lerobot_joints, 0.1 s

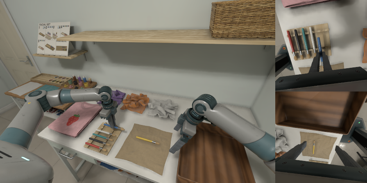R joints 81 50 -69 115 99 -87 -24, 546 -181 961, 0 34 -94, -100 2 0, 128. L joints 91 43 -93 106 90 -87 -27, 590 221 878, 0 0 -100, 100 -1 0, 12. Torso joints 638. Base. Camera 101 -190 1533, 77 33 -54, 36 -93 -7
{"right_j1.pos": 80.7, "right_j2.pos": 49.7, "right_j3.pos": -68.6, "right_j4.pos": 114.7, "right_j5.pos": 98.7, "right_j6.pos": -87.0, "right_j7.pos": -24.3, "right_grip.pos": 100, "left_j1.pos": 90.7, "left_j2.pos": 43.0, "left_j3.pos": -93.2, "left_j4.pos": 106.3, "left_j5.pos": 89.5, "left_j6.pos": -87.1, "left_j7.pos": -27.4, "left_grip.pos": 10, "t1.pos": 638.4, "forward.pos": 0.0, "left.pos": 0.0, "turn_left.pos": 0.0}

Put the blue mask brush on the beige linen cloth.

{"right_j1.pos": 81.0, "right_j2.pos": 49.7, "right_j3.pos": -68.7, "right_j4.pos": 114.6, "right_j5.pos": 98.9, "right_j6.pos": -87.0, "right_j7.pos": -24.3, "right_grip.pos": 100, "left_j1.pos": 91.9, "left_j2.pos": 36.6, "left_j3.pos": -93.6, "left_j4.pos": 106.1, "left_j5.pos": 90.6, "left_j6.pos": -86.9, "left_j7.pos": -21.3, "left_grip.pos": 7, "t1.pos": 637.0, "forward.pos": 0.0, "left.pos": 0.0, "turn_left.pos": 0.0}
